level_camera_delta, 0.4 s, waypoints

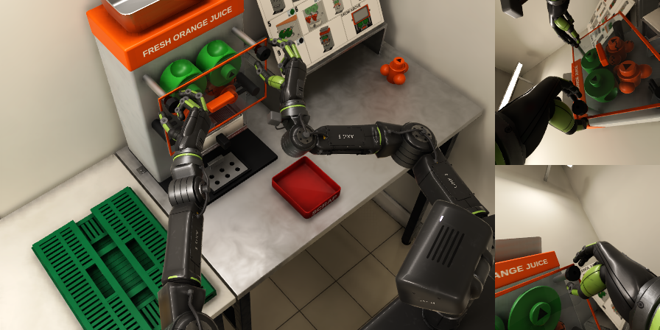R 24 900 996, -63 0 78, 59 -65 47, 45, tips 15 17 124, 24 77 125, 6 77 126, -10 40 66, -21 39 60. L -180 901 835, -63 0 77, -74 28 -61, 45, tips 15 -17 124, 24 -77 125, 6 -77 126, -10 -40 66, -22 -39 60. Base. Camera 1305, -2 80 60, 100 2 0

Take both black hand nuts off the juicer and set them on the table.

R499499499436500579501t500500500i500500500m500500499r500500500l500500500 L503498501436500577501t500500500i500500500m500500499r500500500l500500500 B501499500
